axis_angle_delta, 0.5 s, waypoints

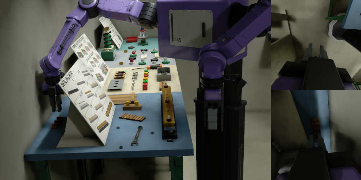R 441 -513 75, 0 -1 -100, 60 -80 1, 15. L 420 260 172, 0 0 -100, -86 -50 0, 26. Base. Camera 1388 802 655, -71 -63 -31, -64 76 -6

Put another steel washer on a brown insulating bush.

right position: 5.7 6.5 18.0; rotation: -0.01 0.02 1.00 5.6; gripper: 1.3
left position: 0.0 0.0 0.0
base: 0.0 0.0 0.0
